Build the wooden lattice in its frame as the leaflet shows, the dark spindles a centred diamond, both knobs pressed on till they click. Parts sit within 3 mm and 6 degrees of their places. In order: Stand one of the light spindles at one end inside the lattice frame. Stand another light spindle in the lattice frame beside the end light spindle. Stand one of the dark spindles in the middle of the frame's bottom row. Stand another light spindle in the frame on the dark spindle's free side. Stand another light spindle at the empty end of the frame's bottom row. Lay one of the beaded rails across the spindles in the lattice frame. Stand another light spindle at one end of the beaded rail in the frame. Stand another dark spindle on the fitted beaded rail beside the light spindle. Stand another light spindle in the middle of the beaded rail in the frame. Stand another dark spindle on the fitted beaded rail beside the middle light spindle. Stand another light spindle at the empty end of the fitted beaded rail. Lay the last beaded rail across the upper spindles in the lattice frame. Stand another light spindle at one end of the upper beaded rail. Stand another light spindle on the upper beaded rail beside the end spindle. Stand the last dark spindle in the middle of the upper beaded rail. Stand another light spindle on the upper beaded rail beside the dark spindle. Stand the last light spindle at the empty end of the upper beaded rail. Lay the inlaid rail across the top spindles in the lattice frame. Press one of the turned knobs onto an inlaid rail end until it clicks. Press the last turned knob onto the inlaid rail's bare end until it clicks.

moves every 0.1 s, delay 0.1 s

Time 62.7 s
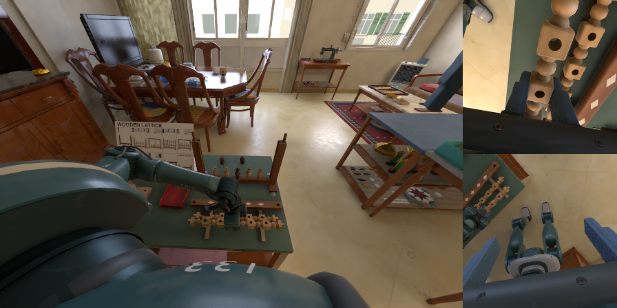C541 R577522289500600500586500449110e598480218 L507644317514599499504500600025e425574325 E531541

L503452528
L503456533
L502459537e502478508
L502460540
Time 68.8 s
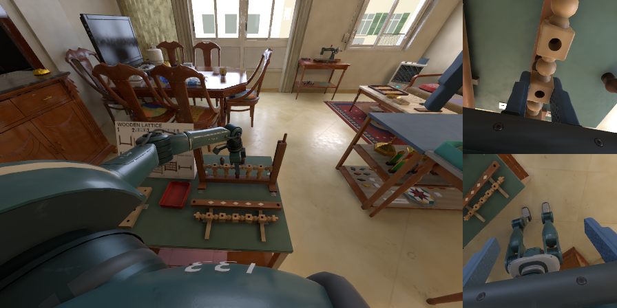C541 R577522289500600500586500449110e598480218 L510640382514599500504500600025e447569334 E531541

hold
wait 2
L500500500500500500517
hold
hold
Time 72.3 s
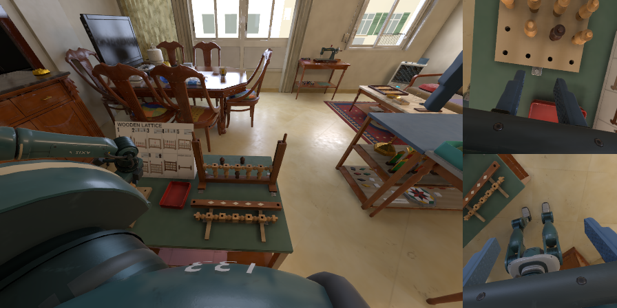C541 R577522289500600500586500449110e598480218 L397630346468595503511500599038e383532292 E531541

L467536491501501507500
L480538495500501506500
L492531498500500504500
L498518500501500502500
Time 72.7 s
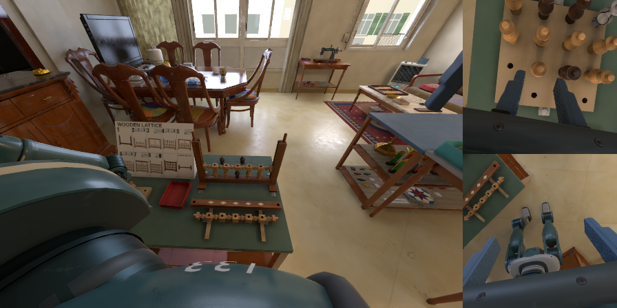C541 R577522289500600500586500449110e598480218 L382644341460591505513500599038e385535295 E531541

L500507500
hold
hold
hold
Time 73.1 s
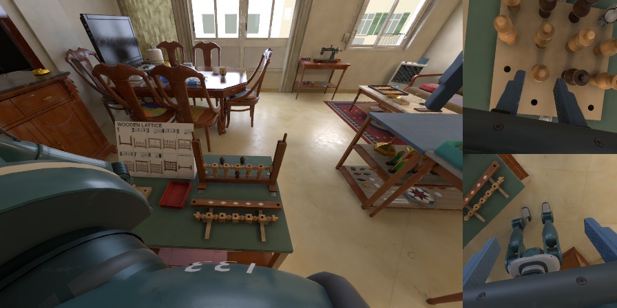C541 R577522289500600500586500449110e598480218 L382649341458591505513500599038e386538297 E531541

L499504500
L497510500
L494516500
L491519501
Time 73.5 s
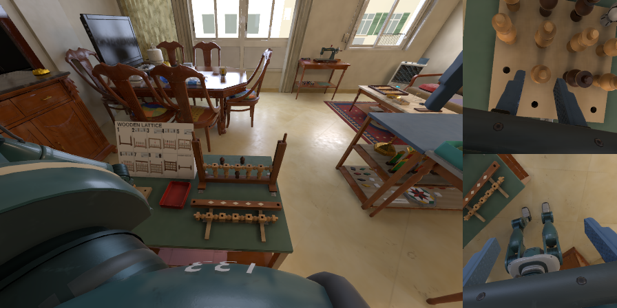C541 R577522289500600500586500449110e598480218 L381652341458591505513500599038e386539298 E531541

L492517501
L494512501
L498506501
L499502500
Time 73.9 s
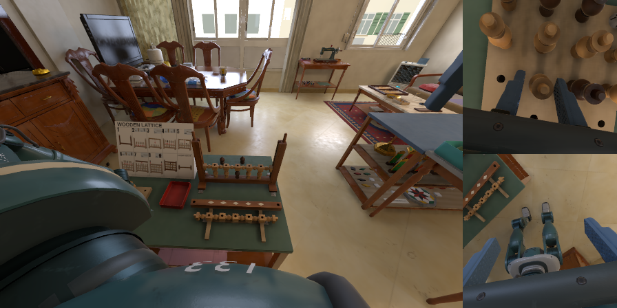C541 R577522289500600500586500449110e598480218 L378658341458591505513500599038e388543301 E531541

hold
L500500500500500500477
hold
hold
hold
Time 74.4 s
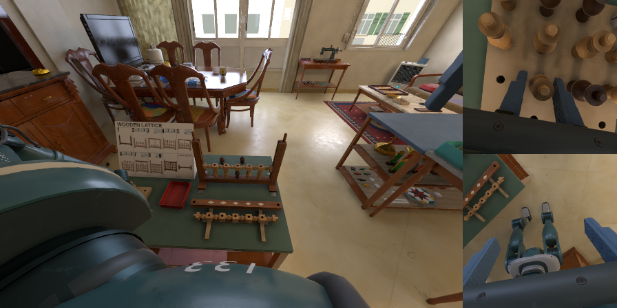C541 R577522289500600500586500449110e598480218 L378658341458591505513500599029e388543302 E531541

hold
hold
L500498500
L500490500
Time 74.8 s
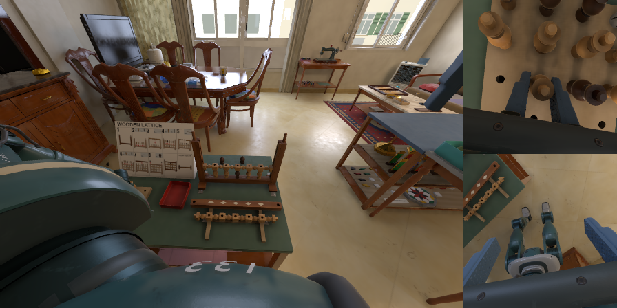C541 R577522289500600500586500449110e598480218 L378658341458591505513500599025e388543302 E531541

L500480500500501500500
L503465501500505500500
L507454502499510500500
L516454505499515500500
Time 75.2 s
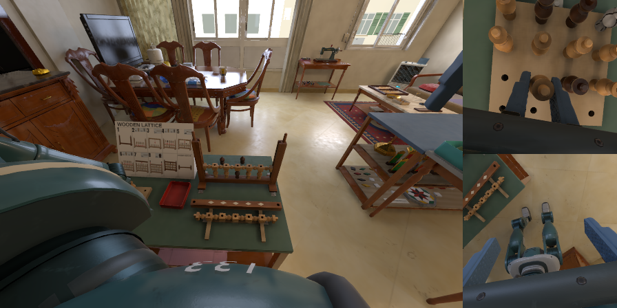C541 R577522289500600500586500449110e598480218 L379647342459591508518500598025e386537297 E531541

L527461508500518500500e493482479
L539473512500519500500e497495491
L548484515500518500500e500505502
L554492516500517500500
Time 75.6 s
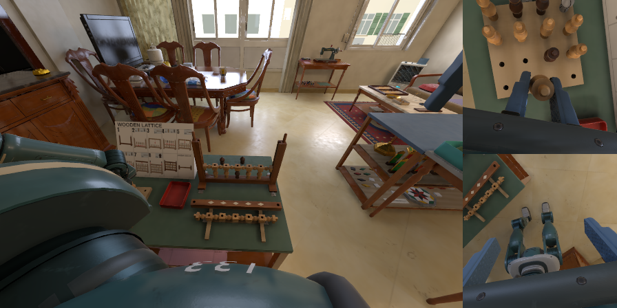C541 R577522289500600500586500449110e598480218 L392632346462591518542500591025e383530289 E531541

L554495516500516500500
L555496516500516500500
L555497516500516500500
L555497516500516500500
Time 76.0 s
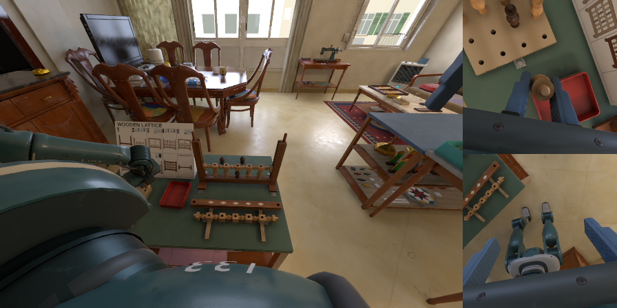C541 R577522289500600500586500449110e598480218 L412630352466591526560500580025e385535296 E531541

L555497515500516500500
L555496514500516500500
L555496513500515499500
L555496513500515499500
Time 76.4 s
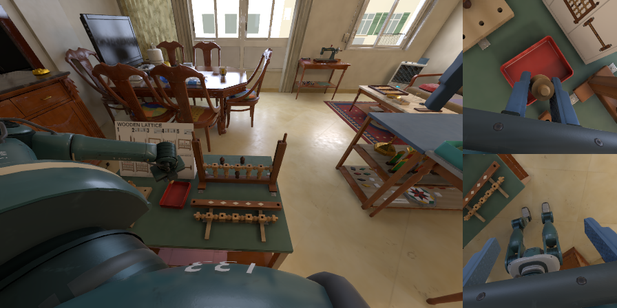C541 R577522289500600500586500449110e598480218 L439628359474591534579500561025e391545306 E531541

L555496512500516500500
L556495510500516500500e529519525
L557496508500516500500e531515525
L556495508500516500500
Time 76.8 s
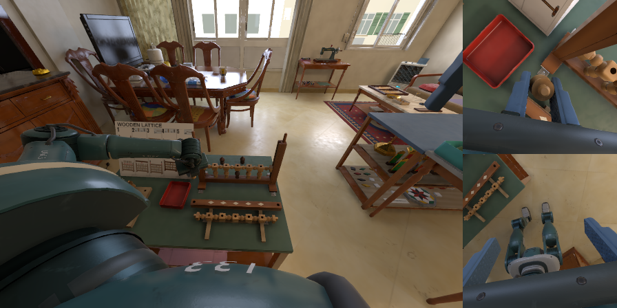C541 R577522289500600500586500449110e598480218 L463626363483591538591500541025e402555317 E531541

L556495507500515500500
L557495506500515499500
L557495504500516499500
L557494504500516500500
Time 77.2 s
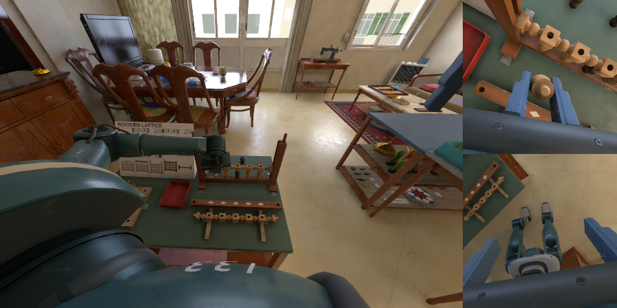C541 R577522289500600500586500449110e598480218 L487624366492591541598500519025e416561326 E531541

L557494503500515500500
L557494503500515500500
L556495504500515499500
L556496507500516499500
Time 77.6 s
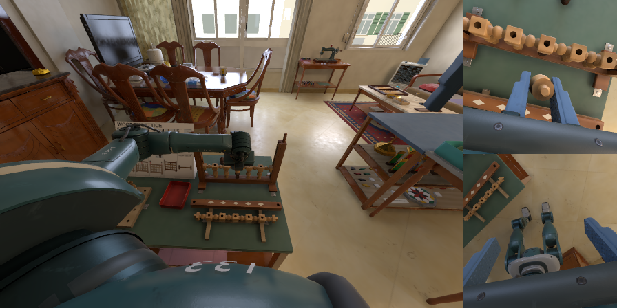C541 R577522289500600500586500449110e598480218 L512621367501591542600501496025e434564333 E531541

L554498512500517499500
L547504523500517500500
L538509532500516500500
L524510531500513499500
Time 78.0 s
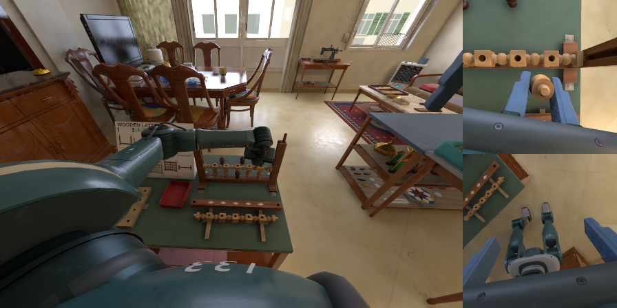C541 R577522289500600500586500449110e598480218 L533622375511591540596501472025e451564336 E531541

L512508523501508499500
L504504513501504499500
hold
hold
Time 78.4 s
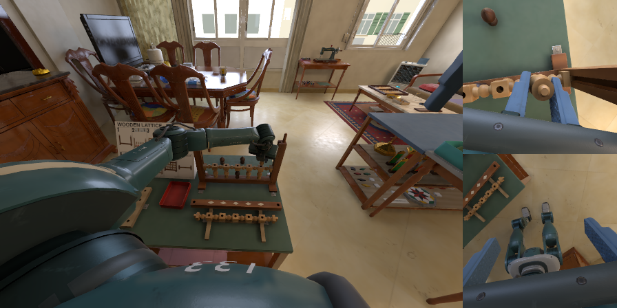C541 R577522289500600500586500449110e598480218 L538624383516591539592500462025e459565335 E531541

hold
L499502499
L499503498
L498504498
L499505499
